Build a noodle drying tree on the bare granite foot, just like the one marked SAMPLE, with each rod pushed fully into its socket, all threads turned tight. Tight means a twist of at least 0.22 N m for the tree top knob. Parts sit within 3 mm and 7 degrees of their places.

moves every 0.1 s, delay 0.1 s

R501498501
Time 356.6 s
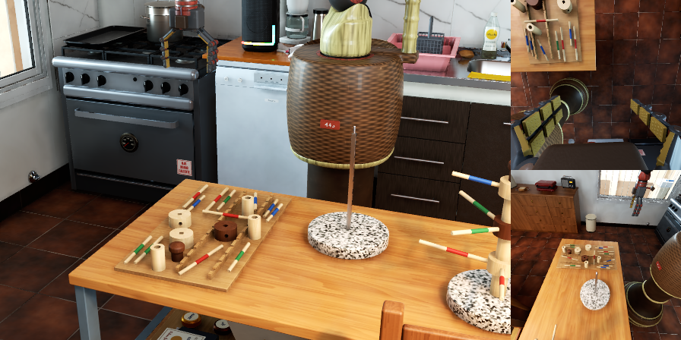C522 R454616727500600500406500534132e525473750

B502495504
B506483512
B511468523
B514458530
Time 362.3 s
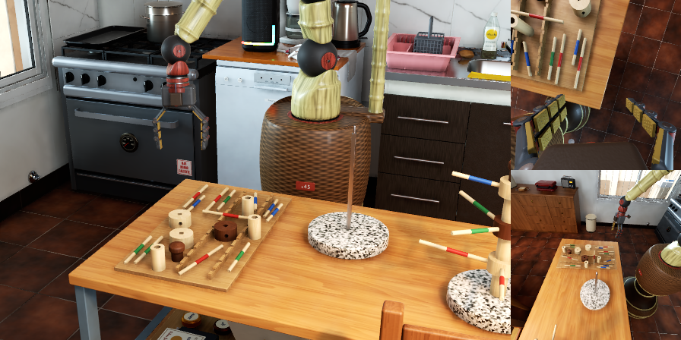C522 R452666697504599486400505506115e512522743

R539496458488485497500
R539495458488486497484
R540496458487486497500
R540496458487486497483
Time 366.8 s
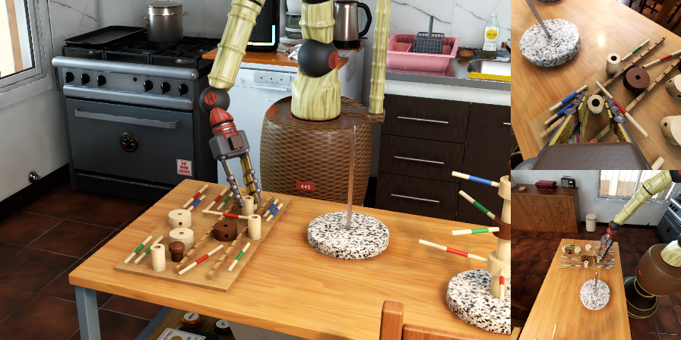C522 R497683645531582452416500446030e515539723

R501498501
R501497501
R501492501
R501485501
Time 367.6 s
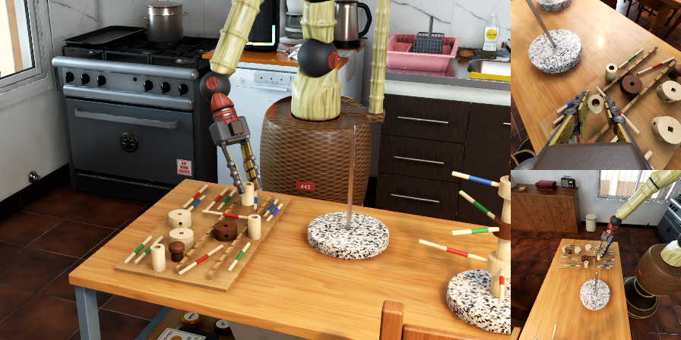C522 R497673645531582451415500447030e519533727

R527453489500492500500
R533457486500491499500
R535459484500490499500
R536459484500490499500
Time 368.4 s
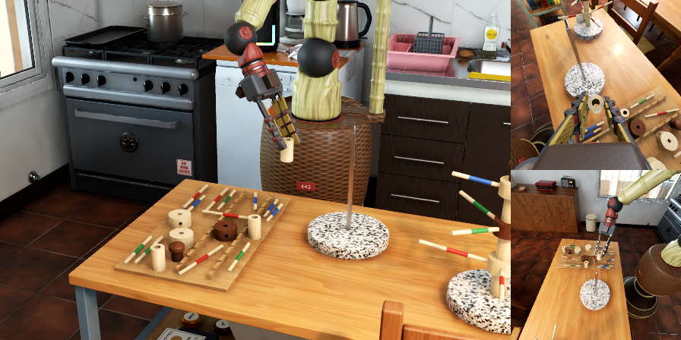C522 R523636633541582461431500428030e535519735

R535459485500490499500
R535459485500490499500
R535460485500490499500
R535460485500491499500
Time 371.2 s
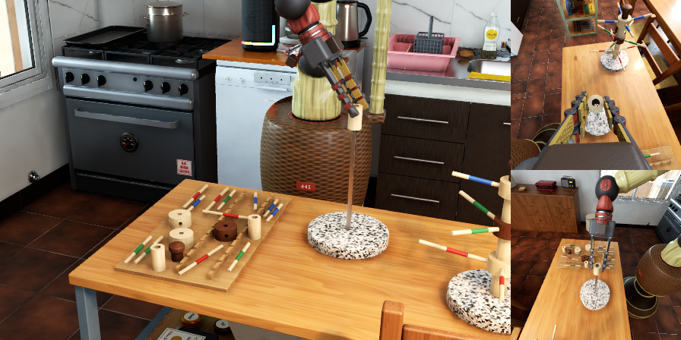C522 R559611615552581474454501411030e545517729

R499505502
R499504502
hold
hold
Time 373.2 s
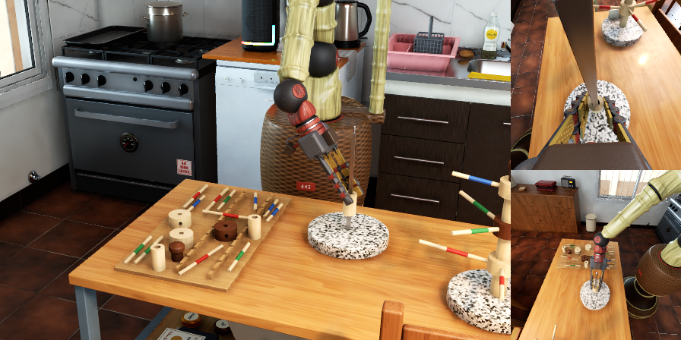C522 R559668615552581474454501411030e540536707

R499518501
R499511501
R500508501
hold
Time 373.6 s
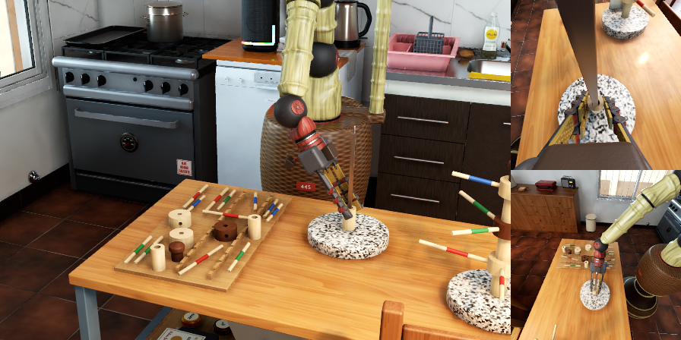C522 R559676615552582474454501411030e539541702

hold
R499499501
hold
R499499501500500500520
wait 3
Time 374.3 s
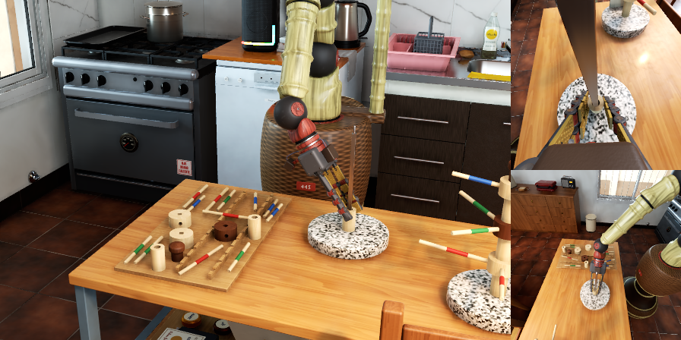C522 R559677615552582474454501411030e539542702

hold
hold
hold
hold
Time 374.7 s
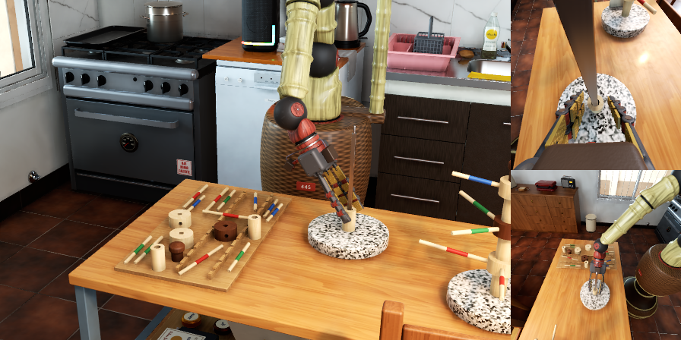C522 R559677615551582474454501411050e539542702

R499498501
R494495504
R487492507
R476484512
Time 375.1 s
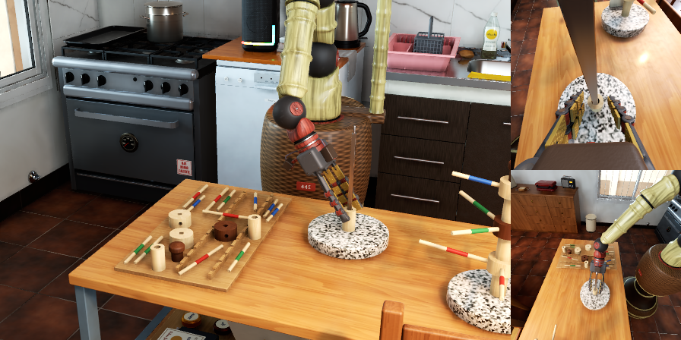C522 R558676616551582474454501411050e538542702

R469475516500501500503
R474460514500502500500
R485448509500503500504
R495441504500504500500
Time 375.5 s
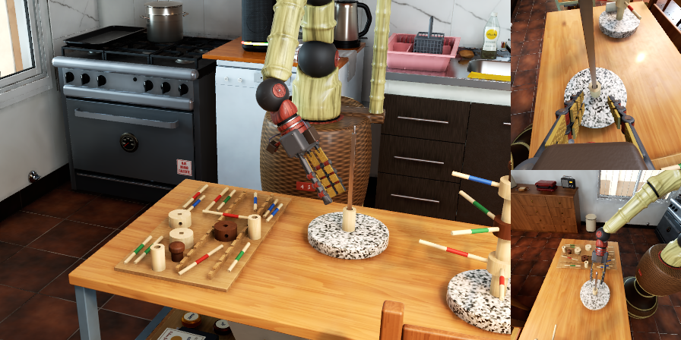C522 R547664621551581472452500412050e535536710

R499440502501504500505
R500440501501504500500
R500440501501504500500
R499439501500505500500
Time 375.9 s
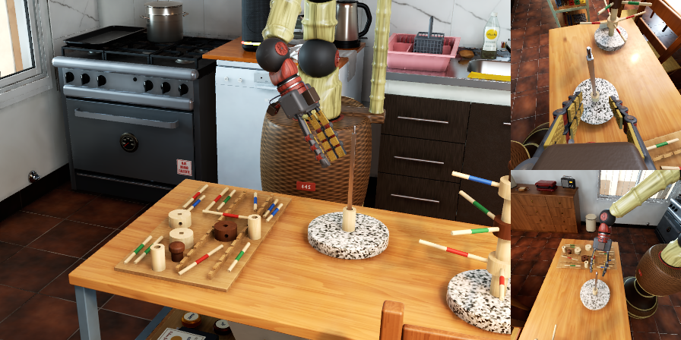C522 R547641622549582469446500416056e539524723

R497439500500505500506
R489442499500506500500
R478450497500507499506
R462471494500508499500
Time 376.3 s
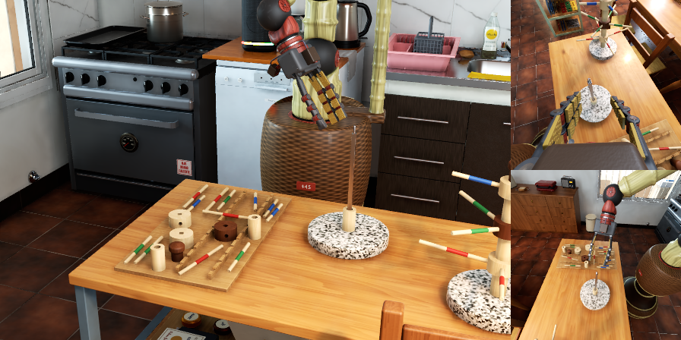C522 R545619621546582465440500420062e543517735

R450496493500508500500
R447518492500507500500
R450528492500505500504
R453533493500505500500
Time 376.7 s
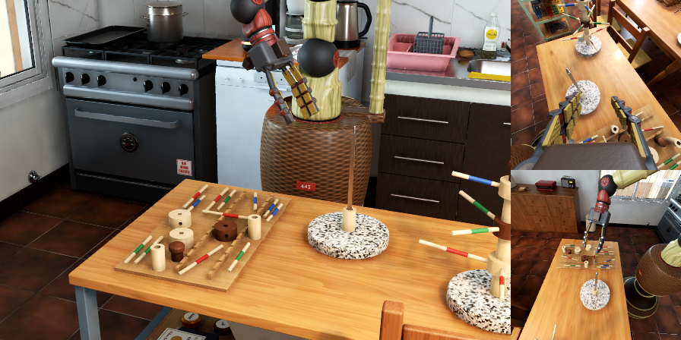C522 R524617618542581461431501427066e538517733

R454534494500505500503
R454535494500505501500
R454535494499505501500
R454535493499505501500
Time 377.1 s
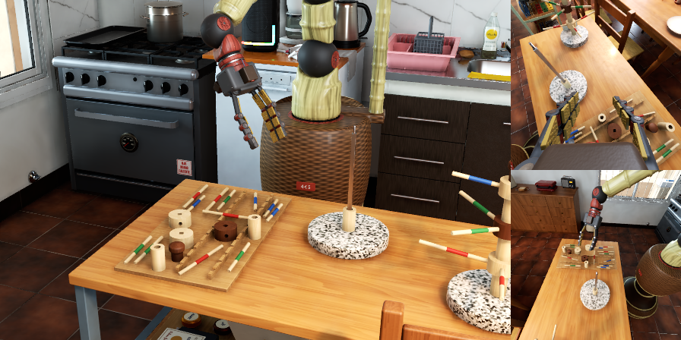C522 R508629615541582459428501431071e527524724

R454536493499505501504
R454536494500505501500
R454536494500506501503
R455535493499506501500
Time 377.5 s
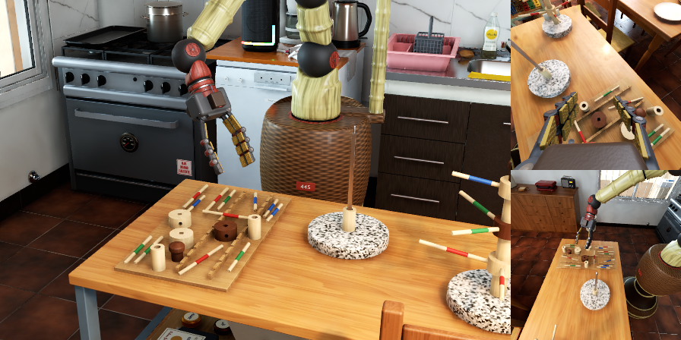C522 R486646612537582456423501437076e516533715

R455535493499505501500
R455535493500505501500
R456535493500505501503
R462536494499505501500
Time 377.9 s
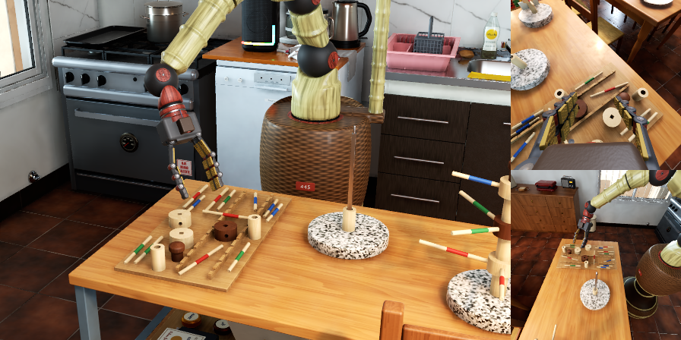C522 R469659610535582454419501441077e503545708

R470534496499504501500
R484525498
R495515500
R501508501
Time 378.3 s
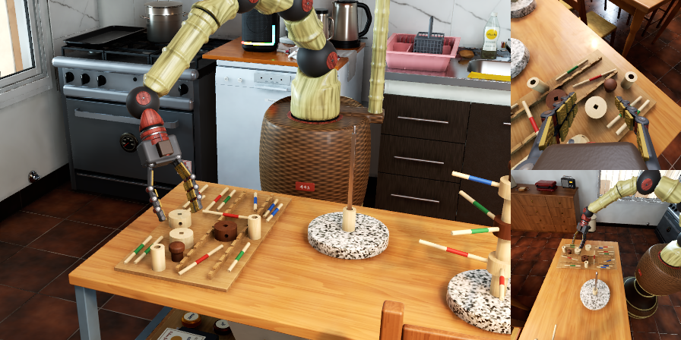C522 R456673607532581452416501445080e494557704

R502505501
hold
hold
hold
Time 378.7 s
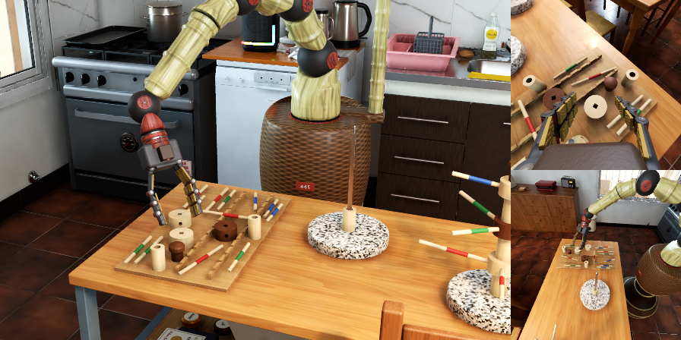C522 R456676608532582452416500445080e493558703

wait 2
Re497498495
R503498500
hold
R503498501
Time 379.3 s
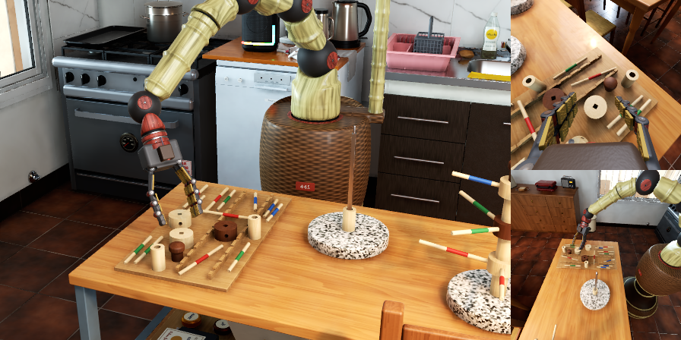C522 R456676607532582452416500445080e493557703

R502498501
hold
hold
R501501501
R501506501
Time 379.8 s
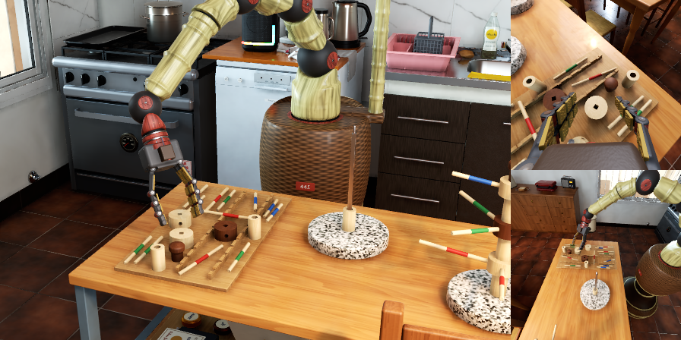C522 R456676607532582452416500445080e493557703

R501513502
R501520502500501500500
R501521502
R501516501500501501500
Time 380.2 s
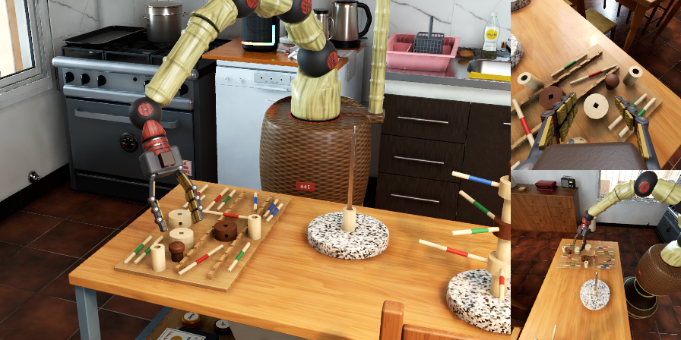C522 R456680608532582452416500446080e492561702

R501509501
R502507501
R501505501
hold
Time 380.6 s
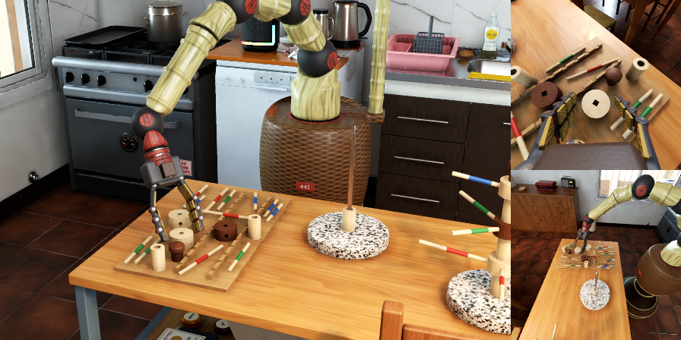C522 R456687608531582452416500447080e491564701

hold
R501497501500500500460
R502497501500500500460
R501498501500500500460
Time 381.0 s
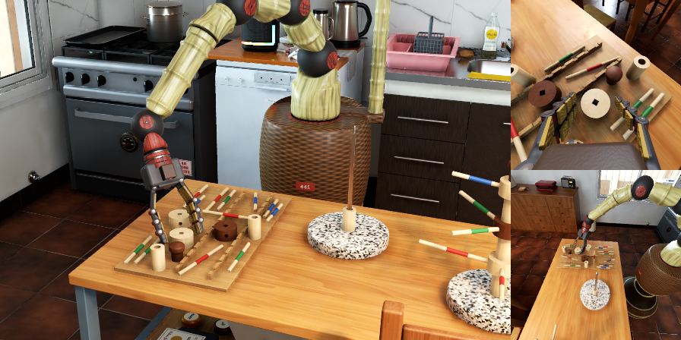C522 R456688608531582452415500447080e491564700

hold
hold
R501498501499500500460
R501498501500500500460
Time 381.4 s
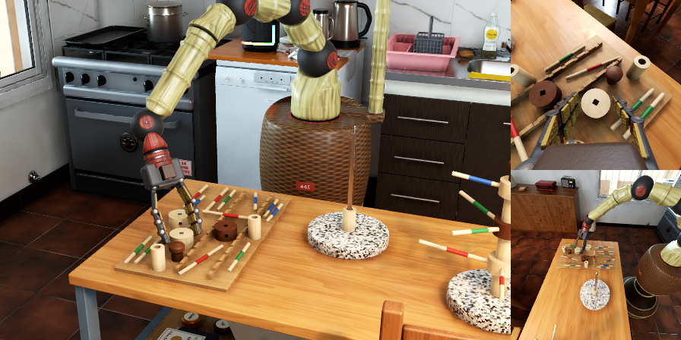C522 R456688608531582452416500447067e491564700

R501498501500500500460
R501498500500500501490
R502498501500500501490
R502498501500500500490
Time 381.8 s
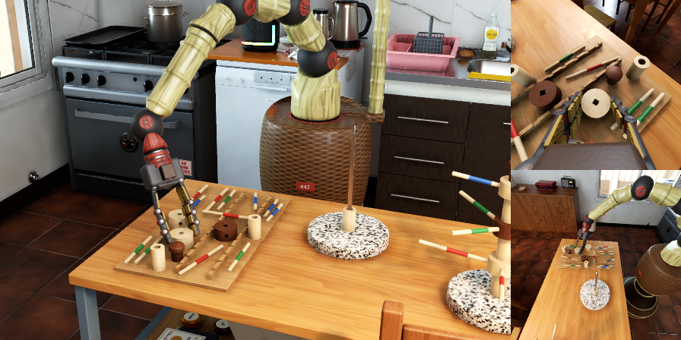C522 R456688608531582451415500447055e491564701

R501494501
R501487501
R501474501
R503462501500499500500
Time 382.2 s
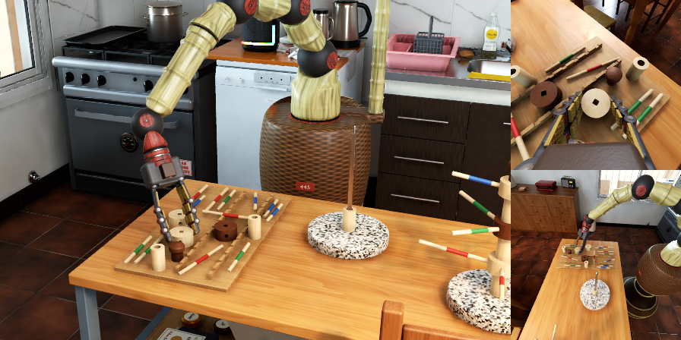C522 R456686608531582451415500447055e491563701

R511454501500496500500
R523453502500492500500
R535457503500488500500
R543463504501484500500
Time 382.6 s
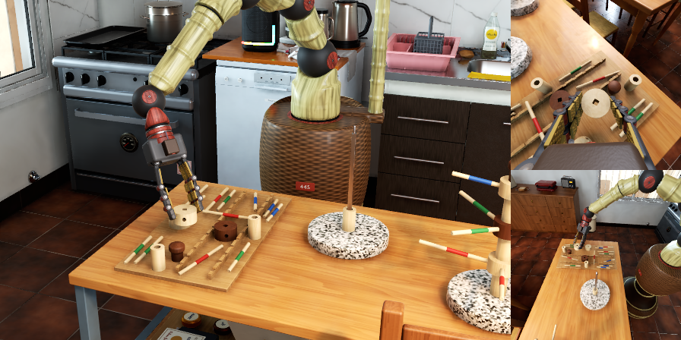C522 R459672608532582452417499444055e497553705

R547467504501482500500
R548468504500482499500
R548468504500482499500
R549468505500482499500
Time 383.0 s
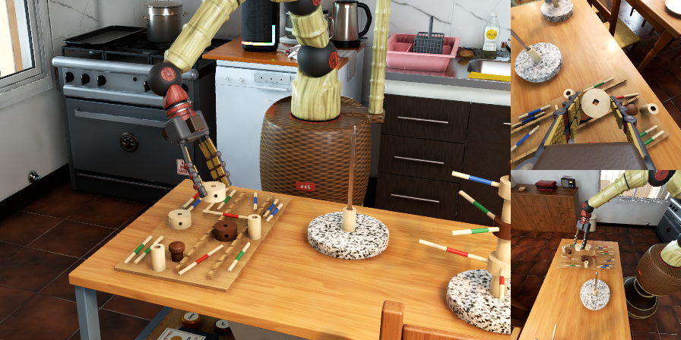C522 R478656609542582461434499425055e505544706

R549467505500482499500
R548467505501482499500
R548468504501482500500
R548468504500482500500
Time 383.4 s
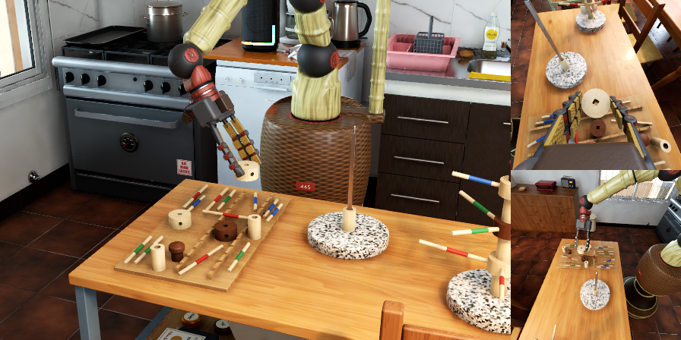C522 R496645611550582471451499413055e514537707

R549468505500482499500
R548467505500482499500
R547468505500482499500
R547468505501482499500
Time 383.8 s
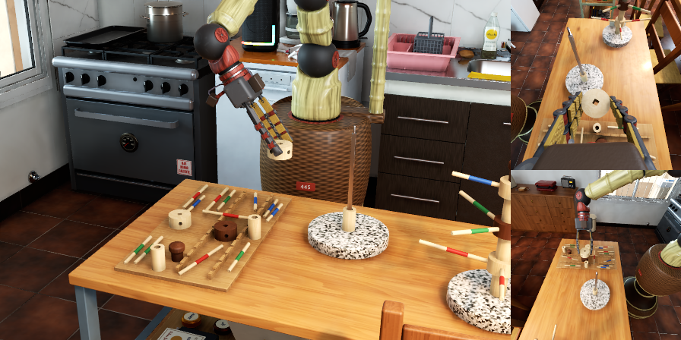C522 R515632612555582485475499403055e523532708

R547468505501482499500
R547467504500482499500
R546469504500483499500
R544471505500484499500
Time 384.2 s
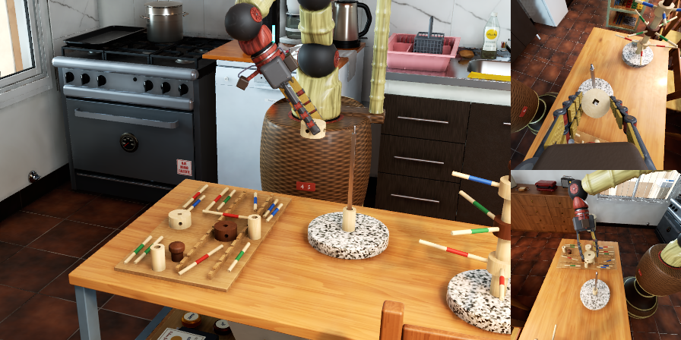C522 R534619613557582500500500400055e532529707

R539482505500488499500
R534494504500493499500
R524503503500497499500
R514505503
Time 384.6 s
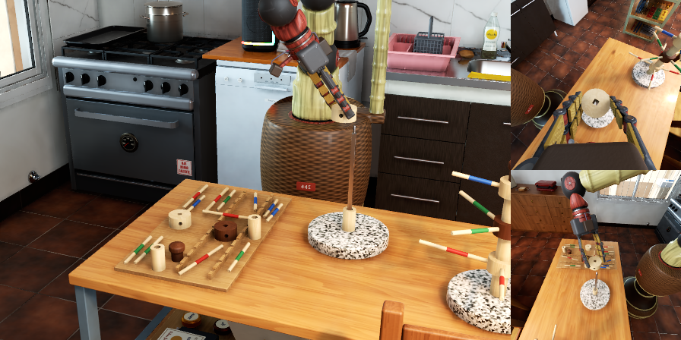C522 R554611614556582511520500402055e539528706

R507503502
R504501502
R502500502
hold
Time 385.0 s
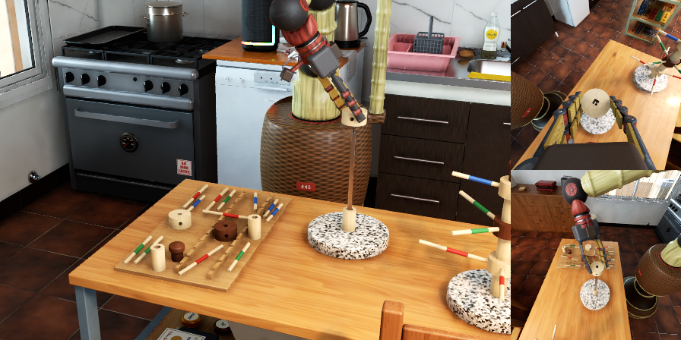C522 R558613615556582512521500402055e541528706

hold
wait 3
R497498502
hold
hold
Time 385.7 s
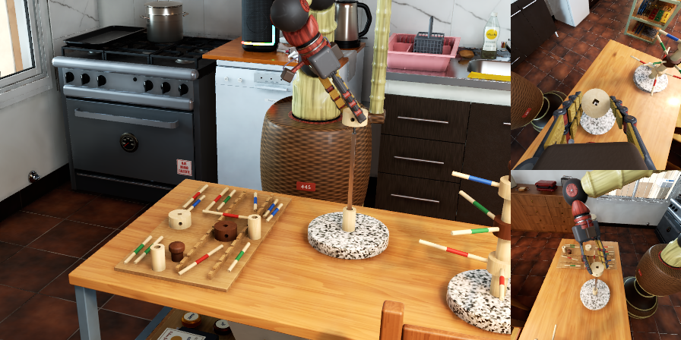C522 R558613615556582512521500402055e541528706

hold
R501502501
R502506501
R501511502
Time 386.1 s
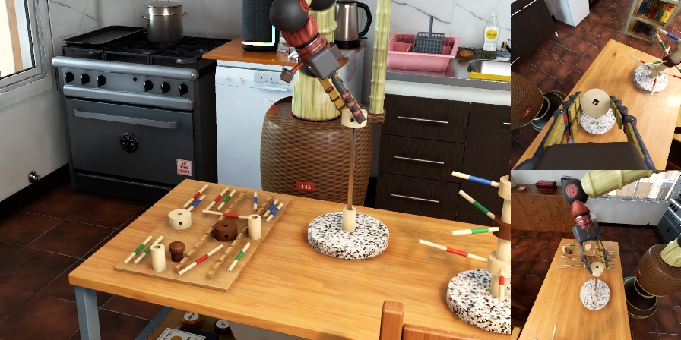C522 R559614615556582512521500402055e540528706

R500512502
R499510502
R499506501
R499504501
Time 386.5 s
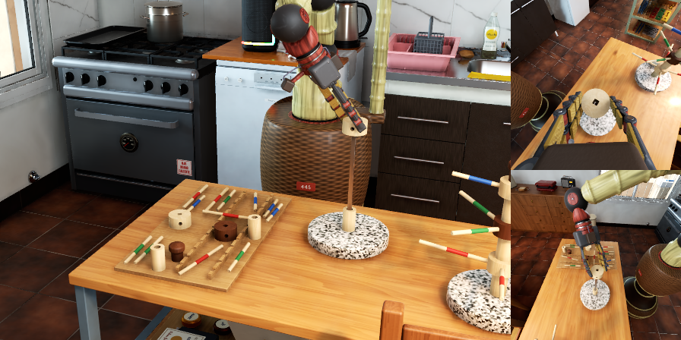C522 R559619615556582512521500402055e540529705

R499503501
hold
hold
hold
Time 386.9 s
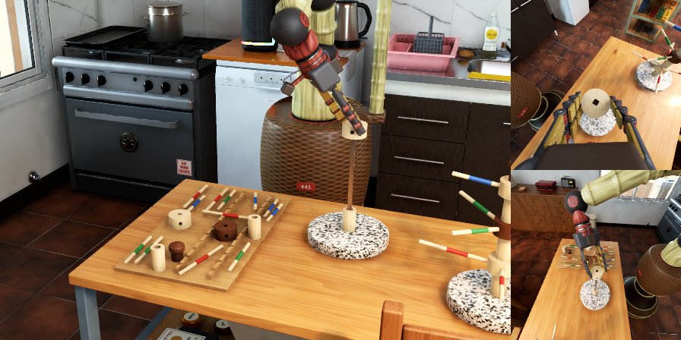C522 R559621615556582512521500402055e540530704

R499503502
R499510502
R499522502
R499531501
R500537501
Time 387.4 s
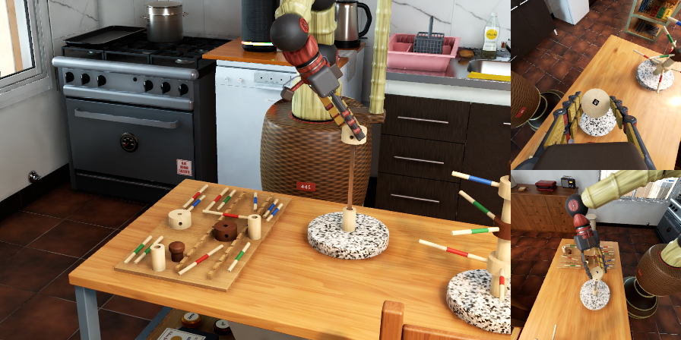C522 R559624615556582512521500402055e540531703

R500539501500500500500
R499541502
R499540502
R499540501
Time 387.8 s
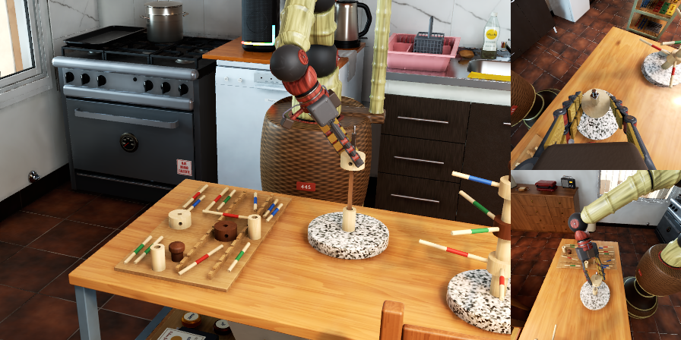C522 R559640615556582513521500402055e539537698

R499539501
R499537501
R499532502
R499523501
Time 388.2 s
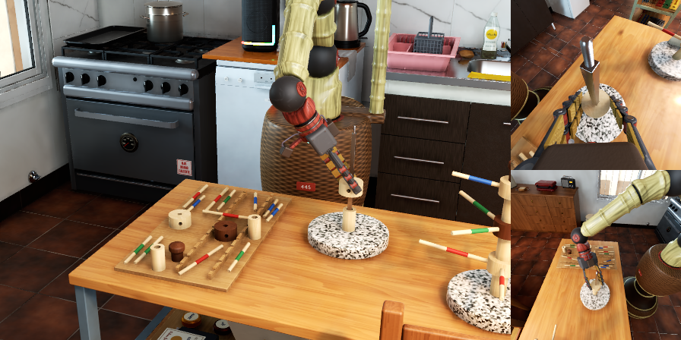C522 R559659615556582513521500402055e538544692

R500515501
R500509501
R499507502
hold
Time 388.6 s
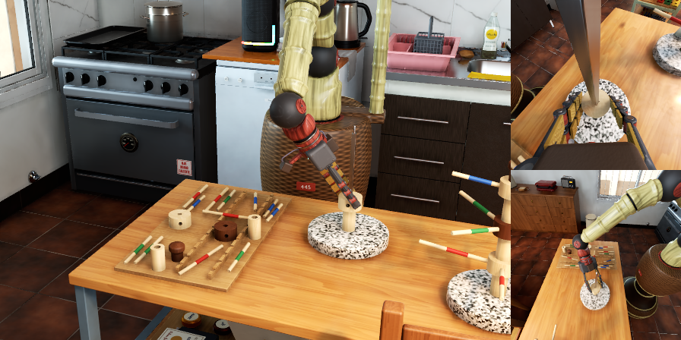C522 R559667615556582512521500402055e537548689

R499500501
hold
hold
R500499501500500500521
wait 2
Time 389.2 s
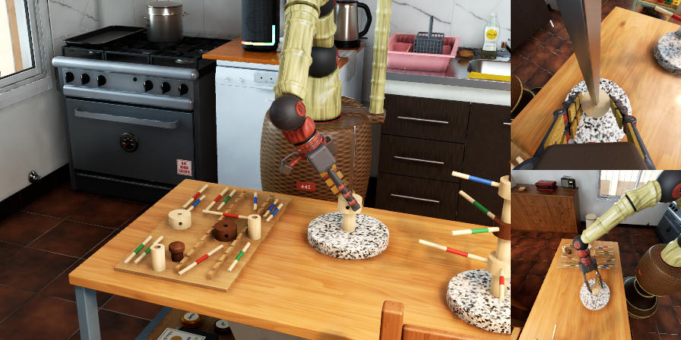C522 R559669615556582512521500402055e537549689

hold
hold
R499498501
Re498499495
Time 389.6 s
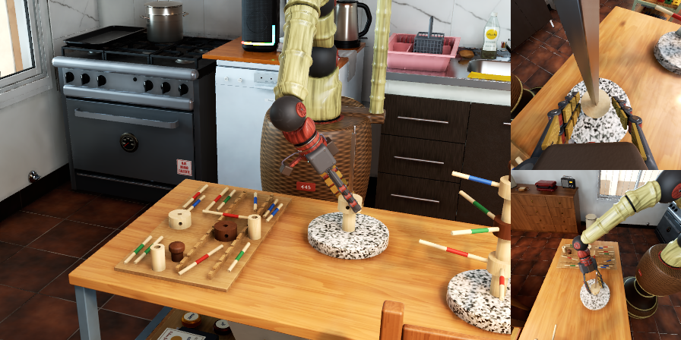C522 R559669615556582512521500402071e537549689

hold
R497497501
R492495500
R482490497
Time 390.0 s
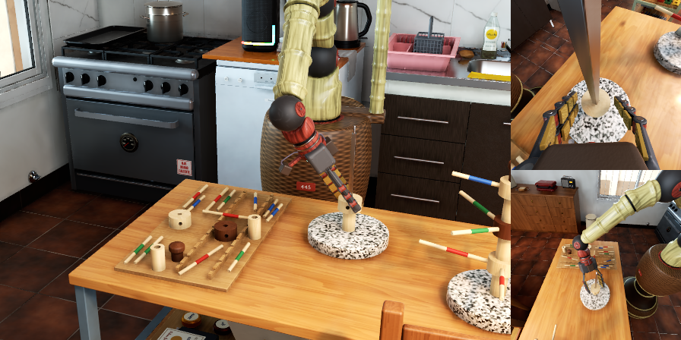C522 R558669615556582512521500402076e537548688

R471484495
R462478495500502500496
R457473498500506500500
R455473500499510500491
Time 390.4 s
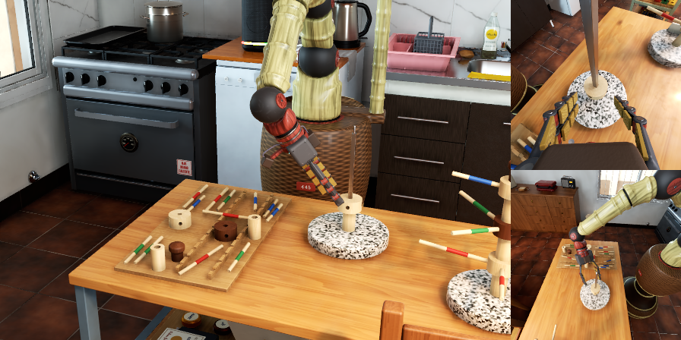C522 R548663613556582512520500402076e532548689

R452480504499512500500
R450493505500513500489
R448506505500514500500
R448515504500514500493
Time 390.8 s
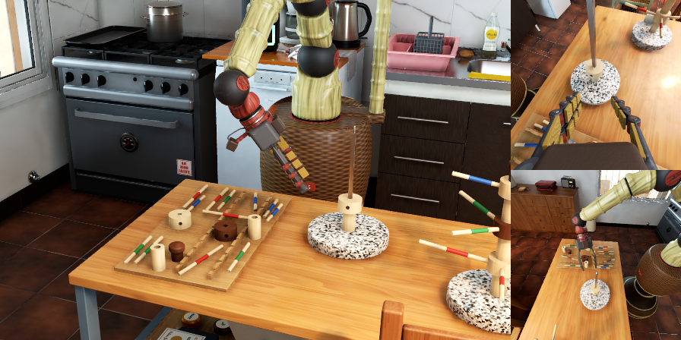C522 R526656614558582500501499400062e523544695

R449518505500513501500
R454518504500512501496
R464521504500510501500
R477521503500506501500
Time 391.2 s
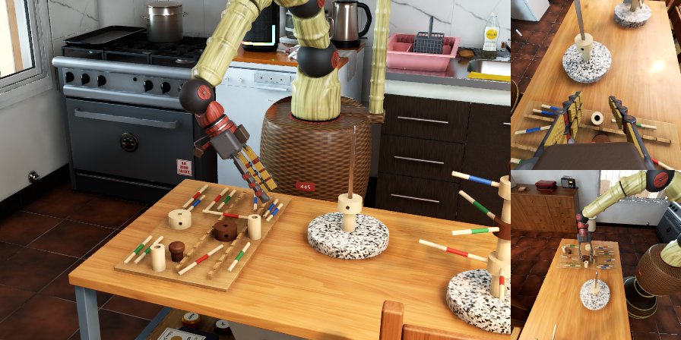C522 R505664615557582490483500401054e512548697

R490515502500503501500
R499508501
R501504501
R501502501
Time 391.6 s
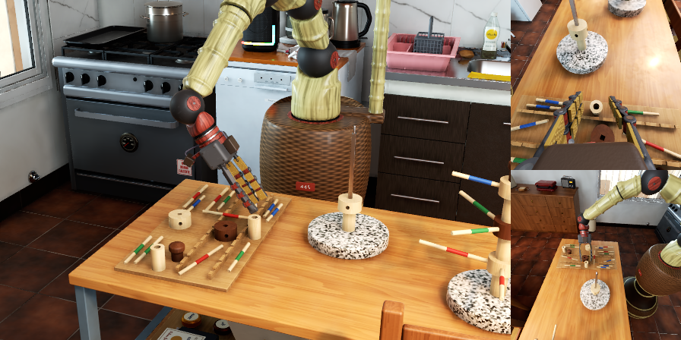C522 R501670616556582488479500402054e508552696

hold
hold
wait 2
R502498501
R503498500
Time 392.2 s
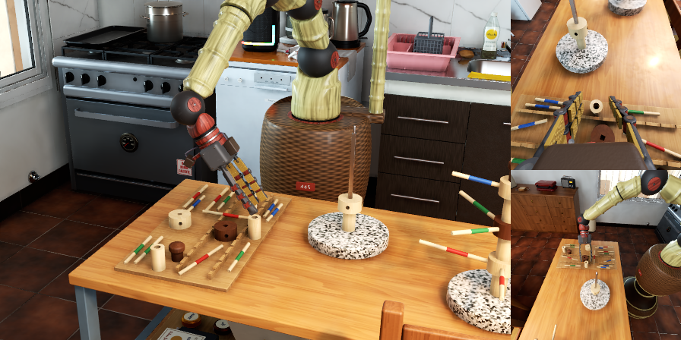C522 R501671616556582488479500402054e508552696

R503498500
hold
hold
R501503501
R501509501
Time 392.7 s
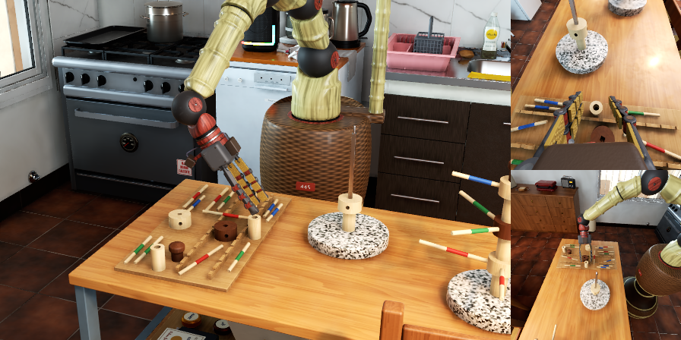C522 R501671616556582488479500402054e509552696

R501518501500500499500
R501523501
R501522501
R501516501
